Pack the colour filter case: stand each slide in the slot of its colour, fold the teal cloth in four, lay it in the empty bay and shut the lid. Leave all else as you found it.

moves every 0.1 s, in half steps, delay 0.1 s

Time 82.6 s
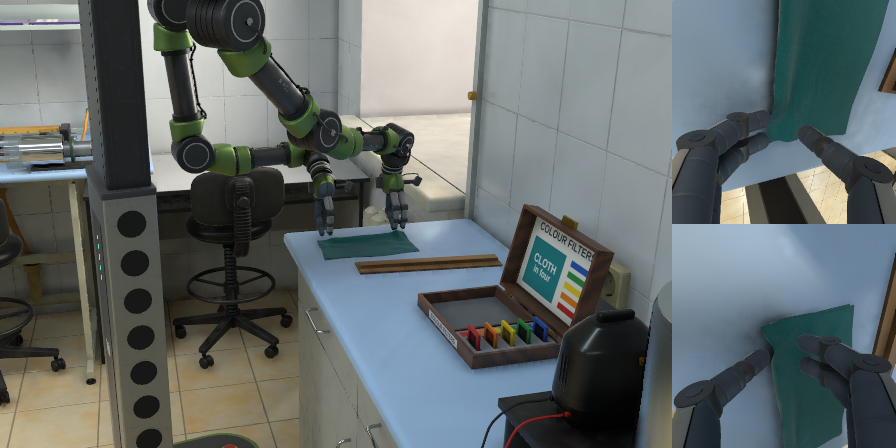C519 R542675763510592463524461411025t500478645i512520647m488521647e487597703 L495675751510592463524462411025t500522645i512480647m488479647e404624755

R519396477 L498452562508468516500t500514500i500486500m500487500
R534388451500500497500 L499474592514450525500t500512500
R547392433501500496500 L499486609517440529500
R554398420501500491500 L496492614517434529500i500497500
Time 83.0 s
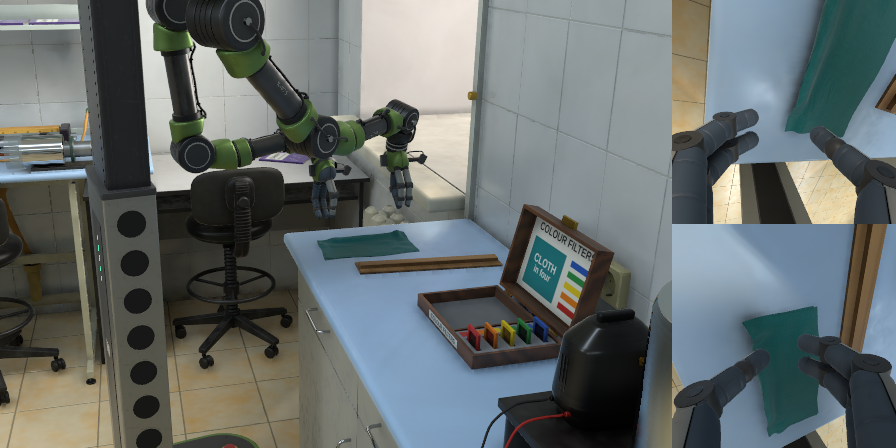C519 R546657759511592463524462411025t500478645i512520647m488520647e486600700 L494668763508595470545470416049t500534646i512468647m488468647e404624756

R556404413502502490500 L492496616516432526500
R557408408505502486500 L486496617517430524500m500499500
R556410407506502485500 L482496617516430523500
R554410406507500480500 L477494616513428519500
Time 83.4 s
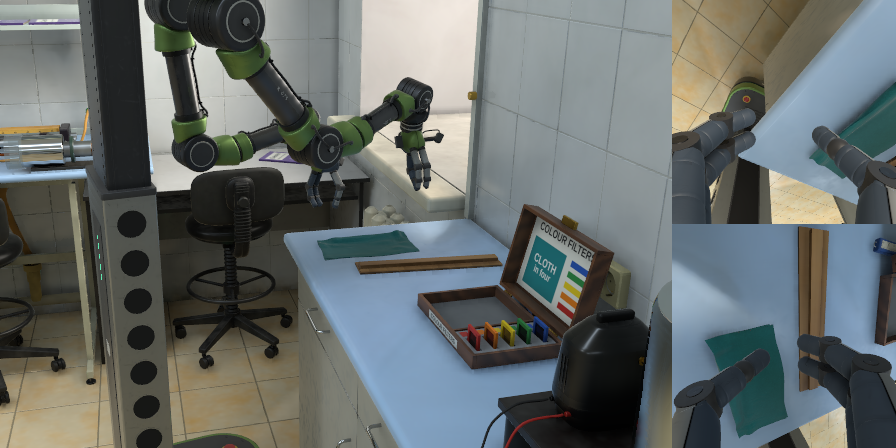C519 R556641744518592466521463410025t500478645i512520647m488520647e487604692 L493667784502598481579487440051t500535645i512466647m488466647e405624757

R552412405508500479500 L474494616513428516500
R552412402508502474500 L470492616512428514500
R551412404510502472500 L466492615514428512500
R552410405512502469500 L461488612513428509500
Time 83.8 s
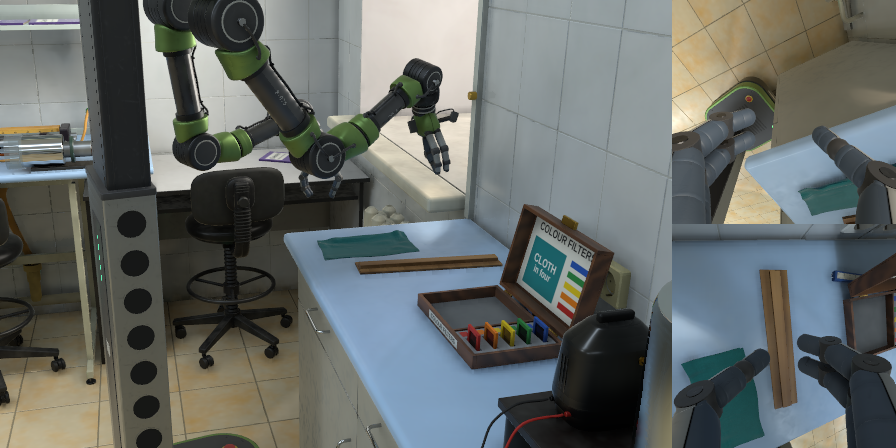C519 R566625728530591471515466407025t500478645i512520647m488520647e489607684 L488666805499599487598499480052t500535645i512466647m488466647e406624760

R553408407513500468500 L457486609514430508500
R554410409513500468500 L457484607515434506500
R554412409515500469500 L457486599515438503500
R549422417512500472500 L460488584513446502500
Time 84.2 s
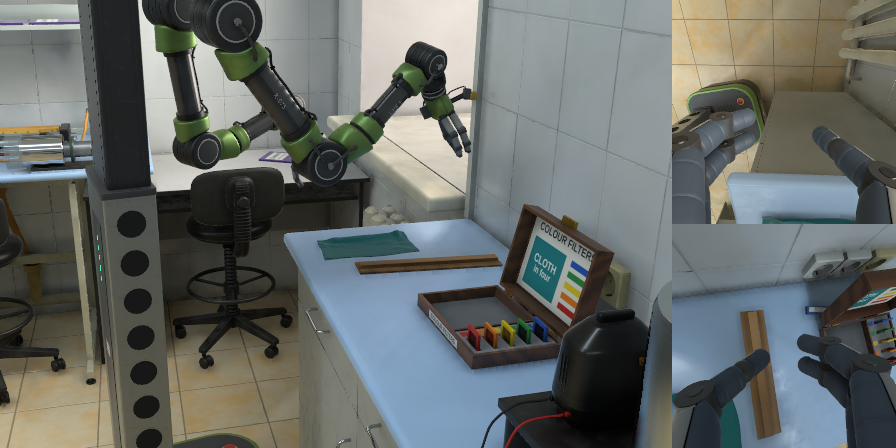C519 R577609712547586479509471405025t500478645i512520647m488520647e490609677 L481664825498600494597503522052t500535645i512466647m488466647e406624761

R535440432509498480500 L467490565512458501500
R521462456505498486500 L477492543507474500500
R509480477
hold
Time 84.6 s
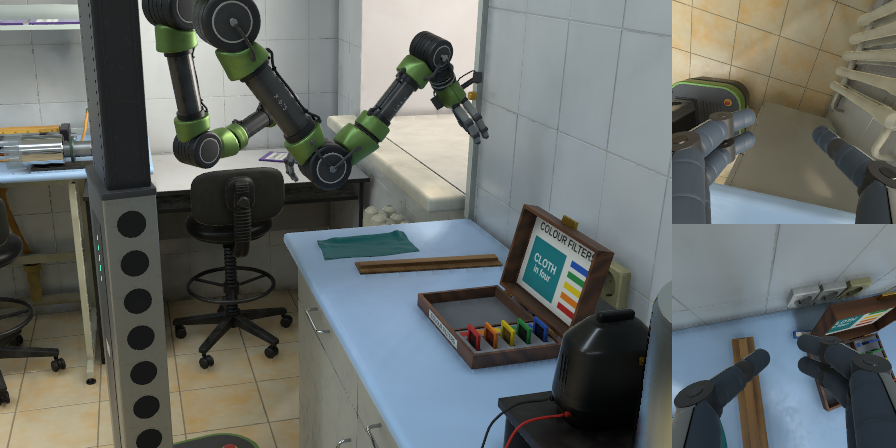C519 R583599701557580484507476403025t500478645i512520647m488520647e493608671 L475662836499600499589502545052t500535645i512466647m488466647e406624763

L497498500
hold
L498498499
hold
B500499500
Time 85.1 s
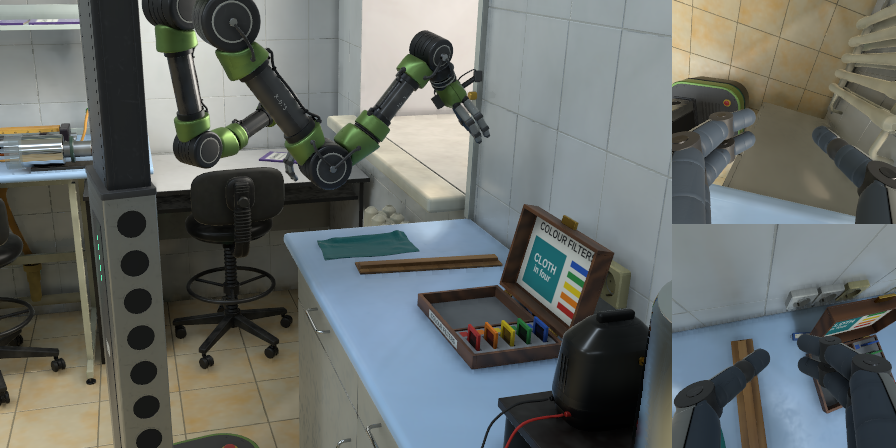C519 R584598701558580484507476403025t500478645i512520647m488520647e493608670 L475662836499600499589501545052t500535645i512466647m488466647e406624763

B500494498
B499484494
B497473490
B496463486
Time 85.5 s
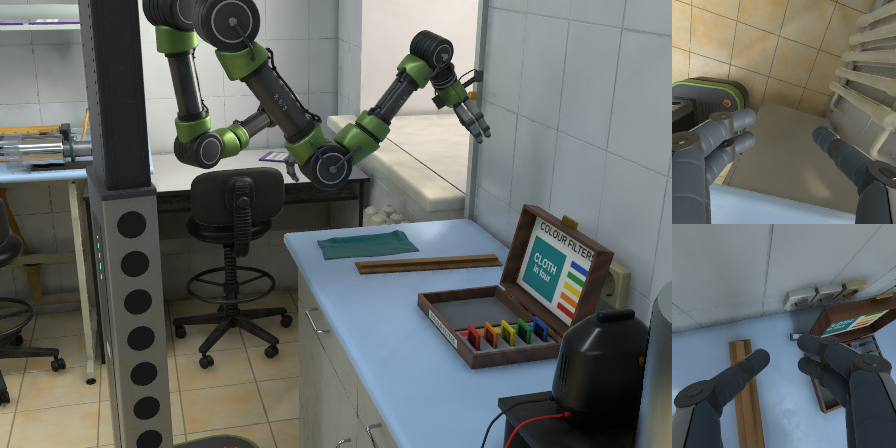C519 R584598698558580483506475403025t500478645i512520647m488520647e494608667 L477663834499600499590501545052t500535645i512466647m488466647e408624760

B496454483
R501500488 B495446480
B494440478
B494437477
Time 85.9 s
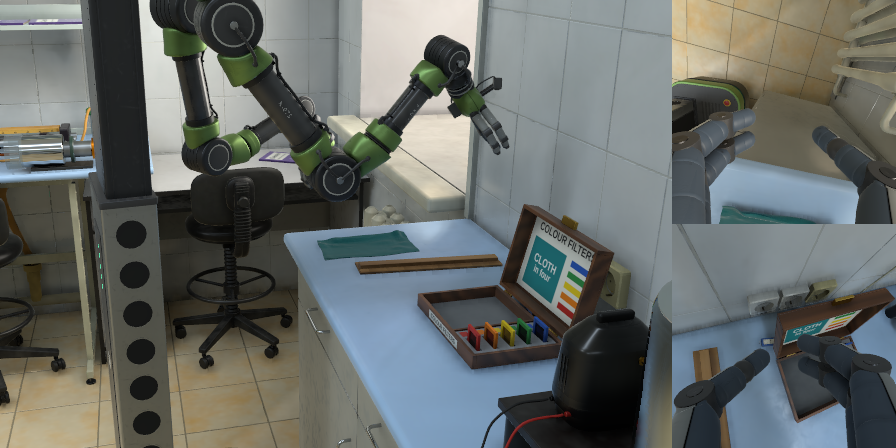C519 R591598670557580481501476403025t500478645i512520647m488520647e499608644 L490662811499600499592501540052t500535645i512466647m488466647e417624742

B494436476
B494437476
B494439477
B495443479
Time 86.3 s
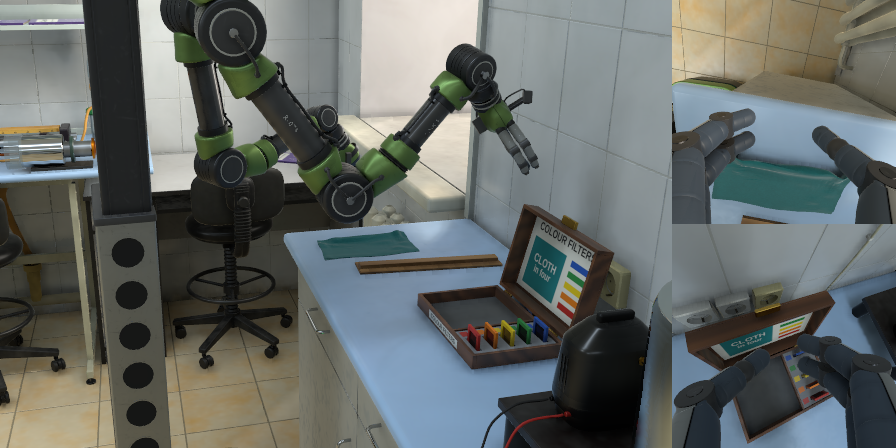C519 R597599630555580477494476403025t500478645i512520647m488520647e504608612 L507662778499600500594502533052t500535645i512466647m488466647e429624715

B495450481
B496458484
B497467487
B498477491
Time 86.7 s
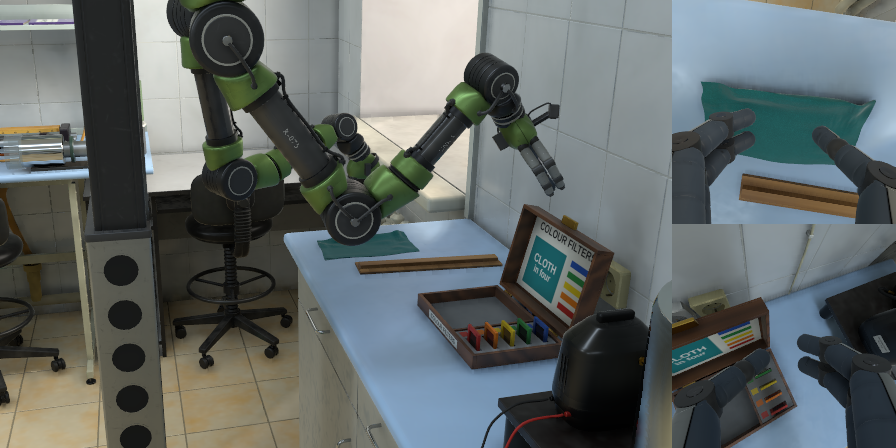C519 R600599597554580474489476404025t500478645i512520647m488520647e506608585 L519662750498600500596501528052t500535645i512466647m488466647e437624692

B499488495
hold
hold
hold
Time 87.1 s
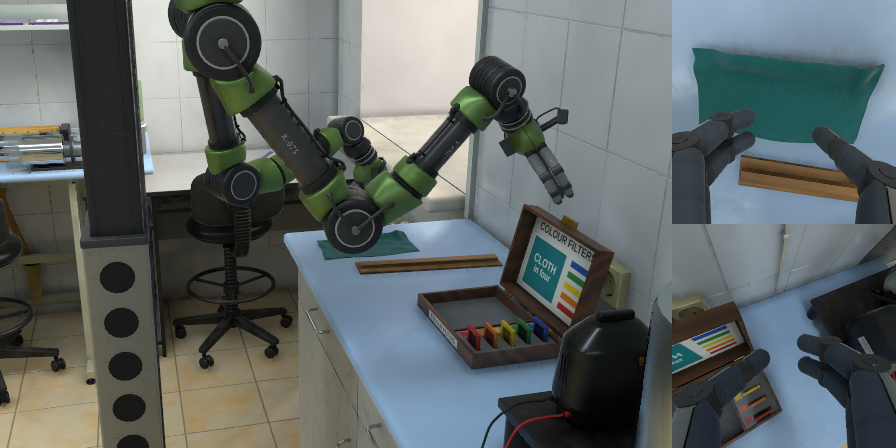C519 R601599588553580473487476404025t500478645i512520647m488520647e506608577 L522662743498600500596501526052t500535645i512466647m488466647e440624685

hold
hold
L499504492
L498546489500502500500
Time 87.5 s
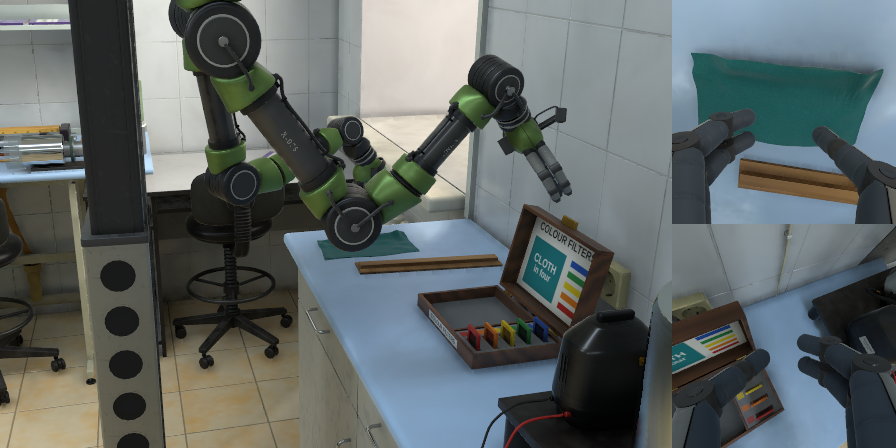C519 R601598589553580473487476404025t500478645i512520647m488520647e506608578 L522662744499600500596501526052t500535645i512466647m488466647e440624686

L499588484500504500500
L498600486
L498580489
L499552494
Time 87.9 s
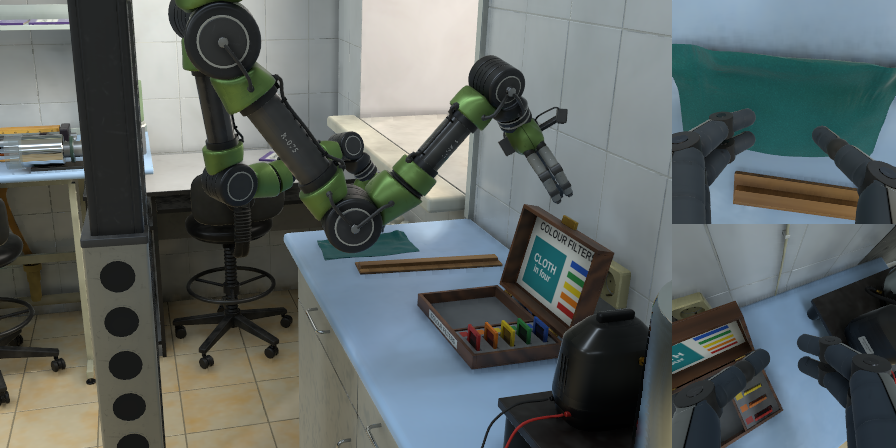C519 R601599589553580473487476404025t500478645i512520647m488520647e506608577 L522674741498600500597502525052t500535645i512466647m488466647e438624684

L498532496t500496500i500504500m500505500
L498516499t500495500i500505500
L498508499t500495500i500505500m500505500
Lt500495500i500505500m500505500
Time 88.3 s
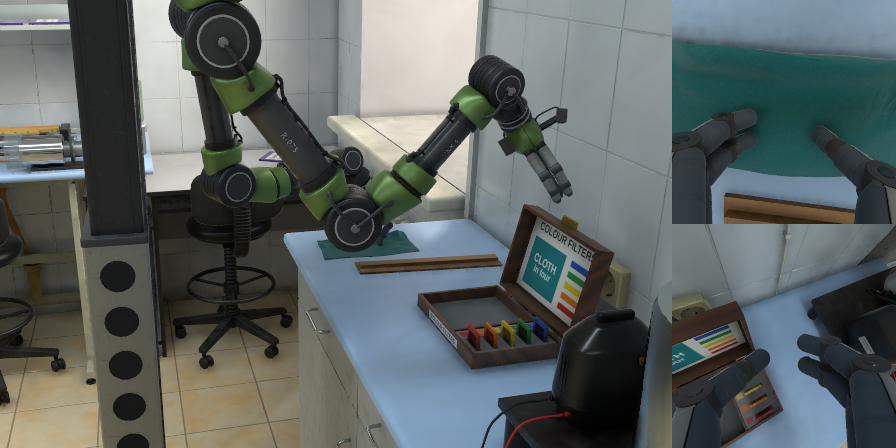C519 R601598589553580473487476404025t500478645i512520647m488520647e506608577 L522682741498600500597502525046t500532646i512468647m488469647e437624683

Lt500495500i500505500m500506500
Lt500495500i500505500
Lt500495500i500505500m500506500
Lt500495500i500505500m500506500
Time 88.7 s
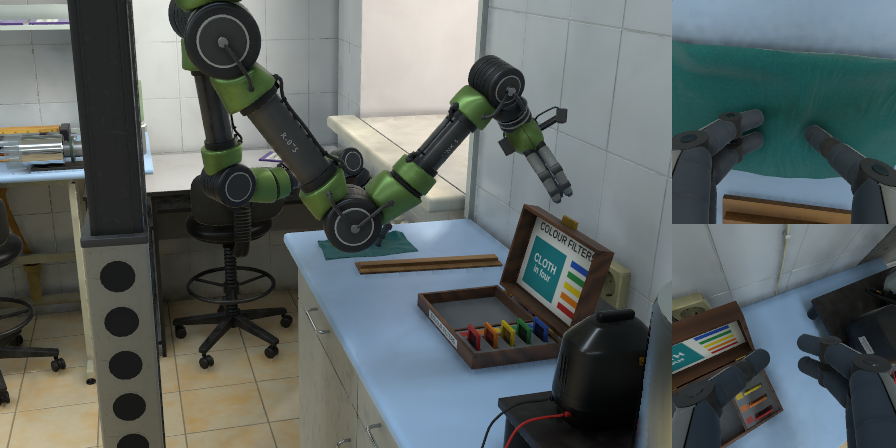C519 R601598589553580473487476404025t500478645i512520647m488520647e506608577 L522682741499600500597501525036t500527645i512474647m488475647e437624683

Lt500495500i500505500m500506500
Lt500495500i500505500m500506500
Lt500495500i500505500m500506500
Lt500495500i500505500m500506500
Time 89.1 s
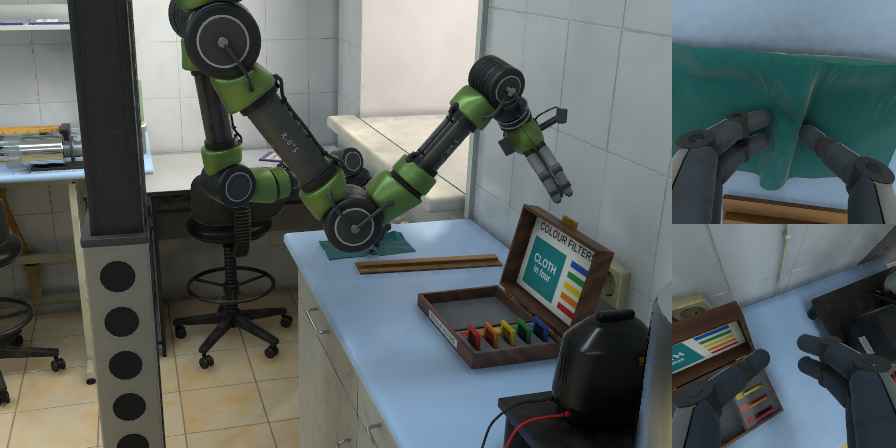C519 R601599589553580473487476404025t500478645i512520647m488520647e506608577 L522682741499600500597501525024t500522645i512479647m488481647e437624683

Lt500495500i500505500m500506500
Lt500495500i500505500m500506500
Lt500495500i500505500m500506500
Lt500495500i500505500m500506500
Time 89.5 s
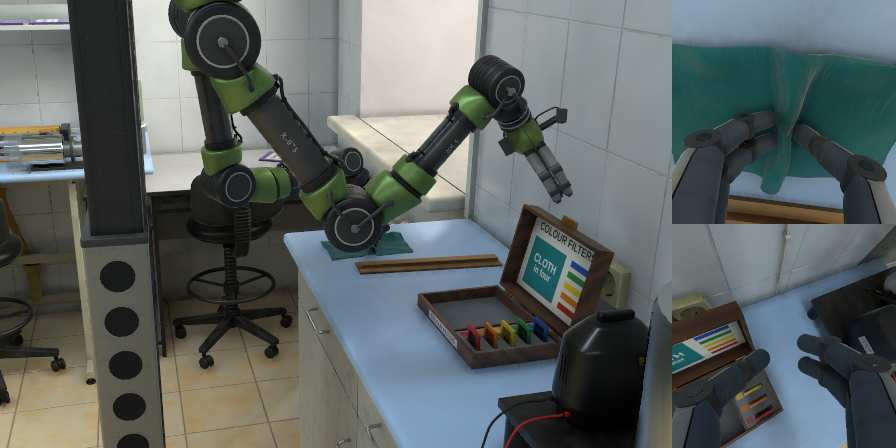C519 R601598589553580473487476404025t500478645i512520647m488520647e506608577 L522682741499600500597501525013t500516645i512485647m488487647e437624683

Lt500495500i500505500m500506500
Lt500495500i500506500m500506500
Lt500495500i500506500m500506499
Lt500495500i500506500m500507499
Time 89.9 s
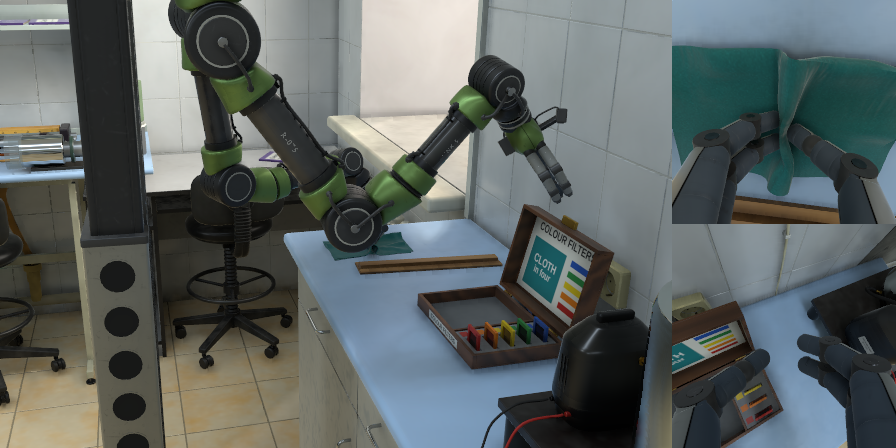C519 R601598589553580473487476404025t500478645i512520647m488520647e506608577 L522682741499600500597501525002t500511646i512490647m488493647e437624683

L497500500t500494499i500506499
Lt500499499i500507499
L496500499t500494498i500505498m500506498
L498494499t500487494i500510495m500511495
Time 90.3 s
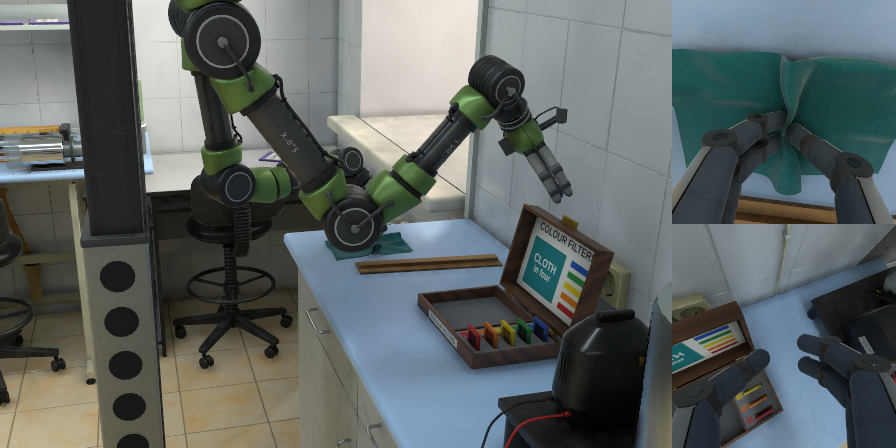C519 R601598589553580473487476404025t500478645i512520647m488520647e506608577 L522682741499600500597501525000t500510646i512494648m488495648e437624683

L498486499t500480490i500514493m500516492
L498472499t500479489i500515492m500517491
L498458499
L498450499
